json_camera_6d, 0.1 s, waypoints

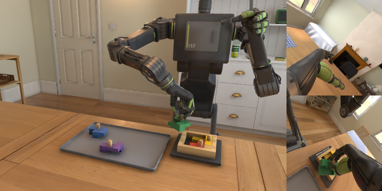R 150 76 883, 5 96 26, 99 -8 10, 7, tips 15 36 123, 24 57 125, 6 57 125, -10 43 56, -22 42 51. L 301 -230 707, -86 30 -42, -49 -25 83, 96, tips 15 12 123, 21 -106 124, 4 -106 125, -13 -107 122, -28 -104 102. Camera 1226, 2 -95 -30
{"right": {"position": [0.150, 0.076, 0.883], "rotation": [-0.114, -0.254, 0.960, 0.992, -0.079, 0.097], "gripper": 0.007, "thumb": [0.015, 0.036, 0.123], "index": [0.024, 0.057, 0.125], "middle": [0.006, 0.057, 0.125], "ring": [-0.010, 0.043, 0.056], "little": [-0.022, 0.042, 0.051]}, "left": {"position": [0.301, -0.230, 0.707], "rotation": [-0.143, -0.920, -0.366, -0.492, -0.255, 0.833], "gripper": 0.096, "thumb": [0.015, 0.012, 0.123], "index": [0.021, -0.106, 0.124], "middle": [0.004, -0.106, 0.125], "ring": [-0.013, -0.107, 0.122], "little": [-0.028, -0.104, 0.102]}}

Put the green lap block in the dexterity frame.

{"right": {"position": [0.168, 0.078, 0.884], "rotation": [-0.340, -0.221, 0.914, 0.939, -0.136, 0.317], "gripper": 0.000, "thumb": [0.014, 0.046, 0.120], "index": [0.023, 0.054, 0.124], "middle": [0.006, 0.051, 0.122], "ring": [-0.010, 0.044, 0.055], "little": [-0.021, 0.041, 0.051]}, "left": {"position": [0.300, -0.230, 0.707], "rotation": [-0.143, -0.920, -0.365, -0.492, -0.254, 0.833], "gripper": 0.096, "thumb": [0.015, 0.012, 0.123], "index": [0.021, -0.106, 0.124], "middle": [0.004, -0.106, 0.125], "ring": [-0.013, -0.107, 0.122], "little": [-0.028, -0.104, 0.102]}}
